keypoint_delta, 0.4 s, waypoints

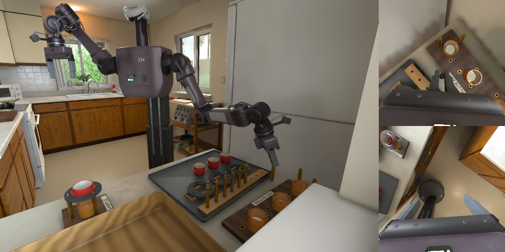R -578 -7 875, 0 100 0, -96 0 27, 110. L 326 324 653, 37 93 -4, -11 0 -99, 12. Base. Camera 452, 0 26 97, 100 1 0

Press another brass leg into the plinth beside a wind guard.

R500500501500500499500500499 L544509460503499511501499487 B500500500
